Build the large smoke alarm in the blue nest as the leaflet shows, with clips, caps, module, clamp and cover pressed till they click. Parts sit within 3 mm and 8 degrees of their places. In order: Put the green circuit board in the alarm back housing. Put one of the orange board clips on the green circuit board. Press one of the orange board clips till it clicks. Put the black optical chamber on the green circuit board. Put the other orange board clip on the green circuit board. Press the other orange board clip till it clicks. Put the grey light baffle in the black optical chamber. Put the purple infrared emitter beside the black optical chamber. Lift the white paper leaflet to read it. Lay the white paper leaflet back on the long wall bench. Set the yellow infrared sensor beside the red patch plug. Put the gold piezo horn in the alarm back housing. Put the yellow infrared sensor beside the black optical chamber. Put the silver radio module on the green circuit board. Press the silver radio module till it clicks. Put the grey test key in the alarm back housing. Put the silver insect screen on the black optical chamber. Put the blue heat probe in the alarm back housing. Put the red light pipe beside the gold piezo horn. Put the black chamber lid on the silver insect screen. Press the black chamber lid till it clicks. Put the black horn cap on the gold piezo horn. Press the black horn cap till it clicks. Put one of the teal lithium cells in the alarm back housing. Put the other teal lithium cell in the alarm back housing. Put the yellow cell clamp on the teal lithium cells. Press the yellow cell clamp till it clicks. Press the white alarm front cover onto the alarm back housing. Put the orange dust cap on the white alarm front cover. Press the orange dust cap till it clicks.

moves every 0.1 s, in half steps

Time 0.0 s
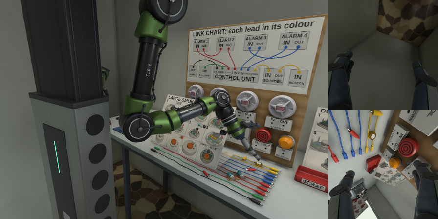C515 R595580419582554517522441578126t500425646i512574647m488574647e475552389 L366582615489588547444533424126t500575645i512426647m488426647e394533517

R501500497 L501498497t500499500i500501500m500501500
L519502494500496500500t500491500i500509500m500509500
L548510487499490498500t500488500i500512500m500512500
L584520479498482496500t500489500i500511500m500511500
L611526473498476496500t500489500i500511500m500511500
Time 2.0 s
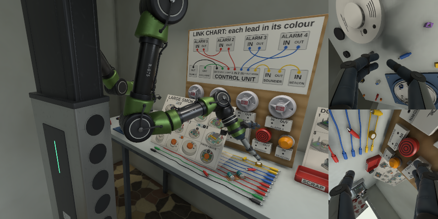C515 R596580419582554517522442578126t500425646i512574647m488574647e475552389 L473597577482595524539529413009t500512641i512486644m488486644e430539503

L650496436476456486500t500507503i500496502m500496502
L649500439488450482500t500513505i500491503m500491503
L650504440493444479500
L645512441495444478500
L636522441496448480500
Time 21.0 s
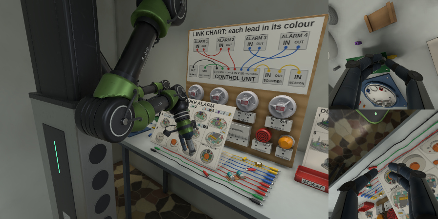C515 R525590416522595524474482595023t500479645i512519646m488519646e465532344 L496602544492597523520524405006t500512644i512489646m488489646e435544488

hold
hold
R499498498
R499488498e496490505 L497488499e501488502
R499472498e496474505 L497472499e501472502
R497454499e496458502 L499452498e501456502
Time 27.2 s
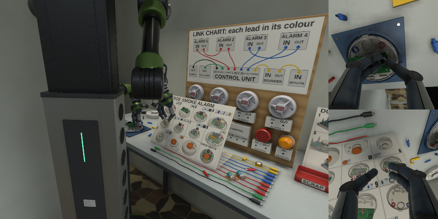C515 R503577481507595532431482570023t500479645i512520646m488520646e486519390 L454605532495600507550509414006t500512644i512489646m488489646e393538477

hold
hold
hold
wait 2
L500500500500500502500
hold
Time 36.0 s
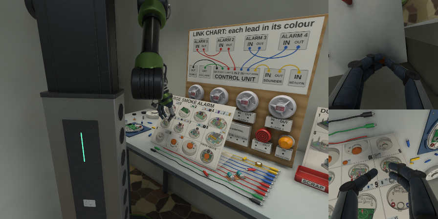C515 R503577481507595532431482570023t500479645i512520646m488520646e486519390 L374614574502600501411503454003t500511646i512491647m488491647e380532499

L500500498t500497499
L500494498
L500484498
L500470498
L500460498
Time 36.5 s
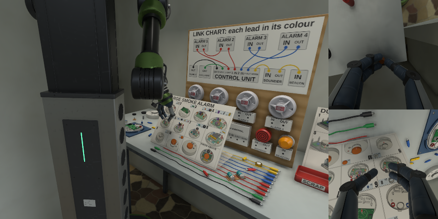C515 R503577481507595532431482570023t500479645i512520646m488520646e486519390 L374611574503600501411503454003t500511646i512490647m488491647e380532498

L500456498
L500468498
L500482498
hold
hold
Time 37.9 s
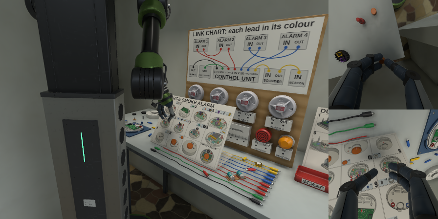C515 R503577481507595532431482570023t500479645i512520646m488520646e486519390 L381600570503600501406503467003t500511646i512490647m488491647e381535492

L613486432500568500500
L629492424502578500500
L639494418500584500500
L641494418502586498500
L639496418500586498500
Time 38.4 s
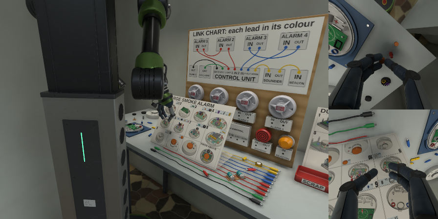C515 R503577481507595532431482570023t500479645i512520646m488520646e486519390 L410598554503600500404503527003t500511646i512490647m488491647e385540474

L633498422500582496500
L617508432500572496500
L595520443500558496500
L563538463500538498500
L532546481500520498500
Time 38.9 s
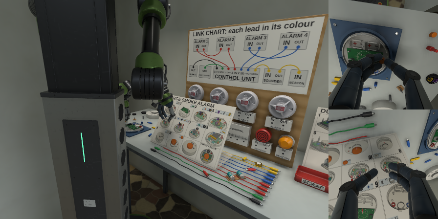C515 R503577481507595532431482570023t500479645i512520646m488520646e486519390 L432602541503600499426503567003t500511646i512490647m488491647e385541466

L512536494500508498500
L502518498
hold
hold
hold
L502502502498500498500
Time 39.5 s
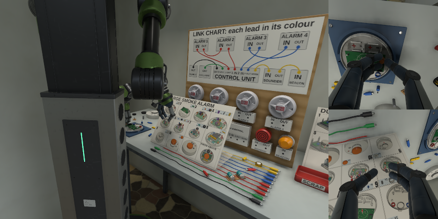C515 R503577481507595532431482570023t500479645i512520646m488520646e486519390 L433606541504600499427504568003t500511646i512490647m488491647e385541466

L504506504496500498500
hold
L500506502
L500508500
L500510498
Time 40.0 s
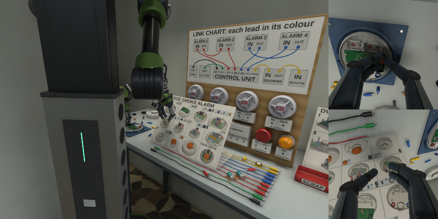C515 R503577481507595532431482570023t500479645i512520646m488520646e486519390 L433607541505600497427506568003t500511646i512490647m488491647e386541467

L500508498
hold
hold
Lt500498499
Lt500499500i500501500
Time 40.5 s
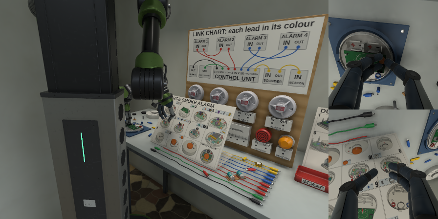C515 R503577481507595532431482570023t500479645i512520646m488520646e486519390 L433607541505600497427506568002t500511646i512491647m488492646e386541467

Lt500501500i500499500m500499500
Lt500502500i500498500m500497500
Lt500504500i500496500m500496500
Lt500504500i500495500m500495501
Lm500495501
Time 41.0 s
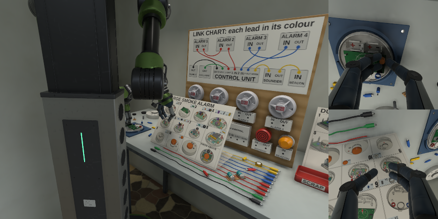C515 R503577481507595532431482570023t500479645i512520646m488520646e486519390 L433608541505600497427506568008t500514646i512487647m488491645e386541467

Li500498500m500494502
L498500498m500493502
L502490496498500502500
L506480490m500493503
L516482482500498504500m500496502
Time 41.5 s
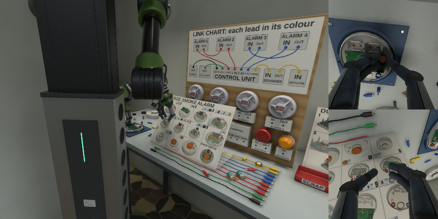C515 R503577481507595532431482570023t500479645i512520646m488520646e486519390 L434606541505600496427506568014t500516646i512485647m488485647e386541468

L522490474502498506500m500501500
L518498478
hold
Lt500498499
hold
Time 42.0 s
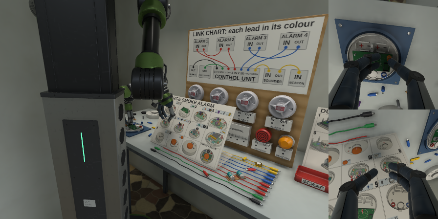C515 R503577481507595532431482570023t500479645i512520646m488520646e486519390 L437605538502600498426503567016t500519646i512485647m488485647e387541467

Lt500496499
Lt500495499
L500502494t500495498
L500506492t500494498
L500508494
L500512494t500493498
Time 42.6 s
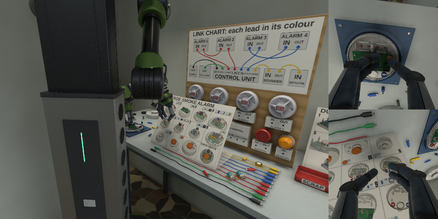C515 R503577481507595532431482570023t500479645i512520646m488520646e486519390 L437605538502600498426503567016t500519646i512485647m488485647e387541467

L500514496t500492498
L500518494t500492498
L500520494t500492498
L500522494t500492498
L500524494t500491498
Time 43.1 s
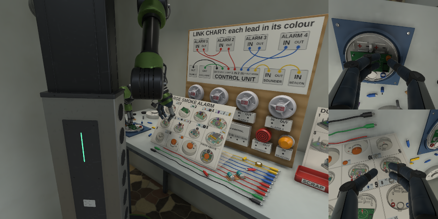C515 R502577481507595532431482570023t500479645i512520646m488520646e486519390 L436606538501600499426501567015t500517645i512485647m488485647e387541467

L502526492
L502526492
L502528492t500492499
L504528492
L504528492
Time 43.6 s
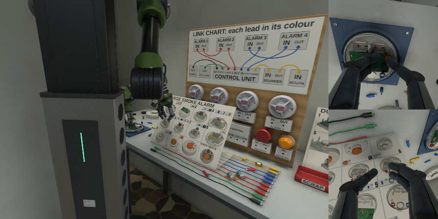C515 R502577481507595532431482570023t500479645i512520646m488520646e486519390 L436606538500600500426500567013t500516644i512485647m488485647e387541468

L502528492t500492500
hold
hold
L502528488
L504528486t500493500
L506526486
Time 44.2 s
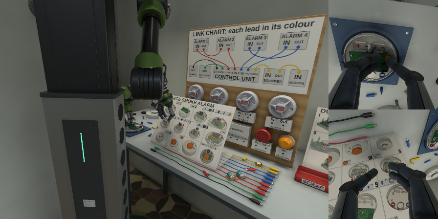C515 R502577481507595532431482570023t500479645i512520646m488520646e486519390 L436606538500600500426500567013t500516645i512485647m488485647e387541468

L506512488
L506494488
L504476490t500491499
L502462492
L500464498t500499499
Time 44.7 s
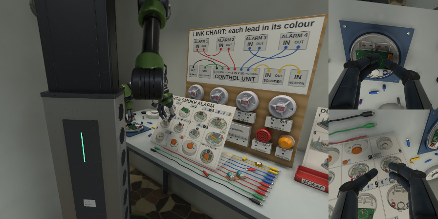C515 R503577481507595532431482570023t500479645i512520646m488520646e486519390 L437602537502600498426503568006t500509645i512485647m488485647e387541467

L498478498t500505500
Lt500506500
hold
Lt500502500
hold
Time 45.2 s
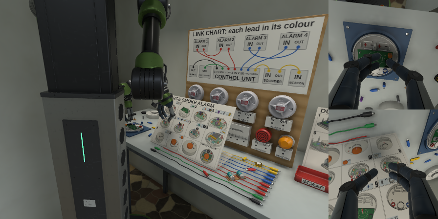C515 R503577481507595532431482570023t500479645i512520646m488520646e486519390 L437600537502600497426503567012t500515645i512485647m488485647e387541467

hold
L498502500
hold
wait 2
L492478516500506500500t500504500i500496500m500496500
L479460536500514500500t500513500i500488500m500488500
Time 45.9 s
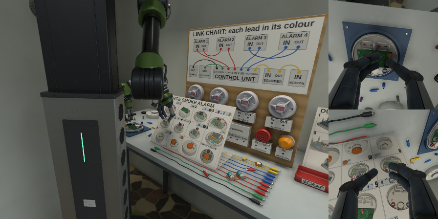C515 R503577481507595532431482570023t500479645i512520646m488520646e486519390 L437599537502600497427503568014t500516646i512485647m488485647e387541467

L463462569500526500500t500521500i500480500m500480500
L448480597500536500500t500518500i500482500m500482500
L436496623502544500500
L428504637504548500500
L424506643504550500500
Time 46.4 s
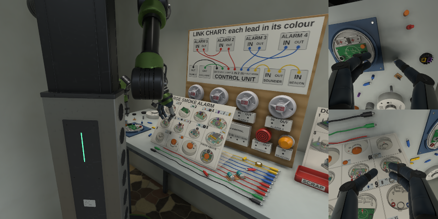C515 R503577481507595532431482570023t500479645i512520646m488520646e486519390 L426595559501600496448504585054t500536646i512465647m488465647e387540474

L424508643504552500500
L426510639504550500500
L432518627504546500500
L446540597504536500500
L465558561504524500500
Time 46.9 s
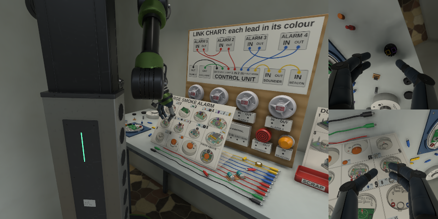C515 R503577481507595532431482570023t500479645i512520646m488520646e486519390 L410599588500600497481503598055t500537646i512464647m488464647e387535490

L484550528
hold
L500508500
L500502498
hold
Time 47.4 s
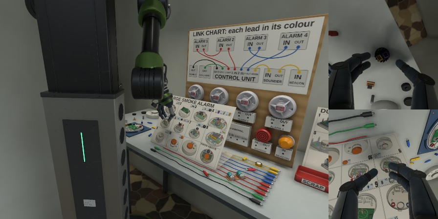C515 R503577481507595532431482570023t500479645i512520646m488520646e486519389 L408605592500600498486502599055t500537646i512464647m488464647e387534494

L500502498500502498500t500497500i500503500m500503500
L500512496500508498500t500494499i500504499m500505499
L502522494500512500500t500498500i500503500m500503500
L502532494500516500500t500492499i500506499m500507499
L502534496502514500500t500501500i500500501m500499500
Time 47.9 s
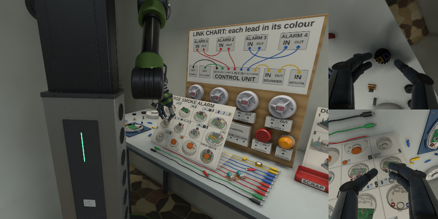C515 R503577481507595532431482570023t500479645i512520646m488520646e486519390 L408609591500600498492502600047t500533645i512468646m488468647e387534494

L500532496i500499500m500499500
L500526498
L500516498500502500500
hold
hold
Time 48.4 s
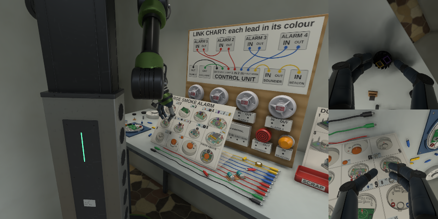C515 R503577481507595532431482570023t500479645i512520646m488520646e486519390 L408614591500600499496501600049t500533645i512467646m488468646e387533495

hold
Lt500496500i500508500m500505500
Li500510500
Li500505500
L498502496t500496500i500505500m500505500
Lm500505500
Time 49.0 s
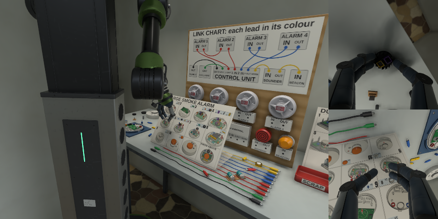C515 R503577481507595532431482570023t500479645i512520646m488520646e486519390 L409614591500600499496501600040t500531645i512474646m488472646e387533494

Lt500496500m500505500
Lt500499500i500501500m500501500
Lt500496499i500503499m500501499
L498500496
L498496496t500495499i500504499m500502499
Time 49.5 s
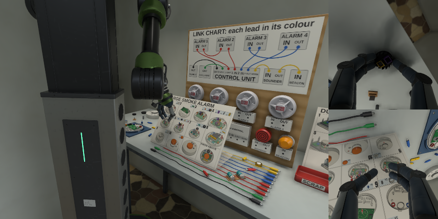C515 R503577481507595532431482570023t500479645i512520646m488520646e486519390 L408614591500600499496501600036t500529645i512476646m488476646e387534494

L500486496t500496500m500502500
L500476498
L500464498t500499500m500500501
L500456498
L500460498i500503500
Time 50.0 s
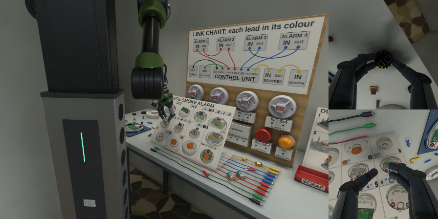C515 R503577481507595532431482570023t500479645i512520646m488520646e486519390 L408609591500600498496502600035t500529645i512476646m488477646e386534493

L500474498t500497500i500504500m500501500
hold
hold
hold
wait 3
L498496498
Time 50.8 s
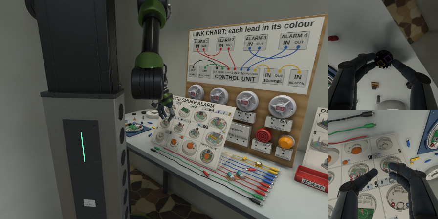C515 R503577481507595532431482570023t500479645i512520646m488520646e486519390 L409606591500600498496502600035t500528645i512476647m488477647e386534492

hold
hold
hold
L508478486
L518460470500498500500
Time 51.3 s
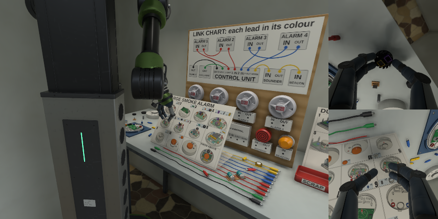C515 R503577481507595532431482570023t500479645i512520646m488520646e486519390 L409603590500600498496502600035t500528645i512476647m488477647e386535492

L537458443
L553472415500496502500
L572486389
L582492373500496502500
L586496363498496502500
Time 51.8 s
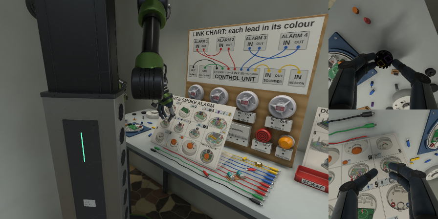C515 R503577481507595532431482570023t500479645i512520646m488520646e486519390 L423599569499600499493501600035t500528645i512476647m488477647e386539477

L588496361498494502500t500496499i500506498m500502499
L586496365t500495499m500503499
L584498371498496502500
L572508387498496502500m500502500
L559522407i500505499
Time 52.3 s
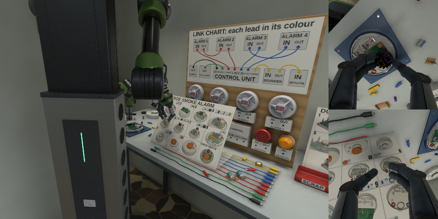C515 R503577481507595532431482570023t500479645i512520646m488520646e486519390 L441599541497600499490501599034t500528645i512476647m488478646e384541464

L539538441
L521548468t500496499m500501500
L506538488
hold
Li500505499
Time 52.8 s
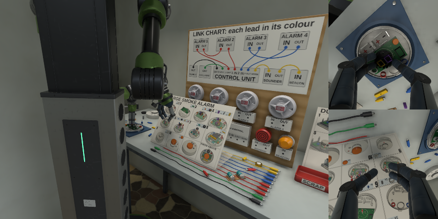C515 R503577481507595532431482570023t500479645i512520646m488520646e486519390 L445606536497600498490502599034t500528645i512476647m488477647e384541463

hold
hold
L500500500498500500500
L500502500
L500504500
L498504500
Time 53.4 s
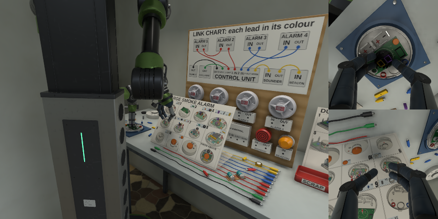C515 R503577481507595532431482570023t500479645i512520646m488520646e486519390 L445607536497600497490503599034t500528645i512476647m488477647e384541464

L498506500
L498508500
hold
hold
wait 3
L500502500
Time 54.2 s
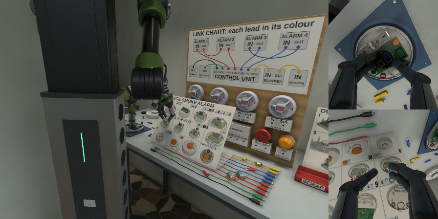C515 R503577481507595532431482570023t500479645i512520646m488520646e486519390 L445608536497600497490503599034t500528645i512476647m488477647e384541464

hold
hold
hold
hold
Lt500498500i500503500m500501500
Lt500501500i500501500m500501500
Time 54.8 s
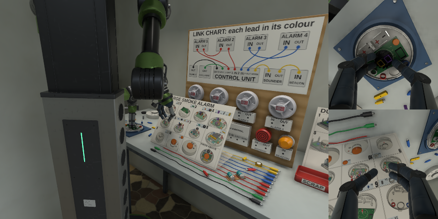C515 R503577481507595532431482570023t500479645i512520646m488520646e486519390 L445608536497600497490503599035t500528645i512475647m488477647e384541464

Lt500502500i500499500m500498500
Lt500503500i500497500m500497500
Lt500504500i500496500m500495500
Lt500505500i500493500m500492500
Lt500502500
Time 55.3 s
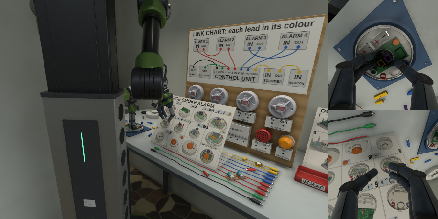C515 R503577481507595532431482570023t500479645i512520646m488520646e486519390 L445608536497600497490503599045t500533645i512470647m488471647e384541464

Li500496499
hold
hold
L498494500
L498486498
L498468498
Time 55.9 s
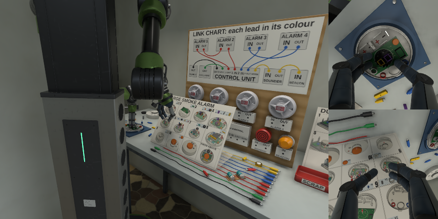C515 R503577481507595532431482570023t500479645i512520646m488520646e486519390 L445606536497600497489503599048t500533645i512468646m488468647e384541464

L498450498
L498448500
L500466500
hold
hold
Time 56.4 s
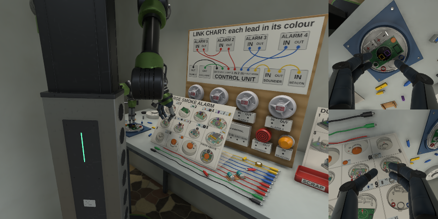C515 R503577481507595532431482570023t500479645i512520646m488520646e486519390 L445599536497600497490503599048t500533645i512468646m488468647e384541463

hold
R482484512500488500500 L490476492t500496500i500504500m500505500
R462472525500472500500 L478454482t500488500i500512500m500512500
R435476543502450502500 L457450461t500488500m500512500
R417494555506434502500 L435462441t500488500i500512500m500511500
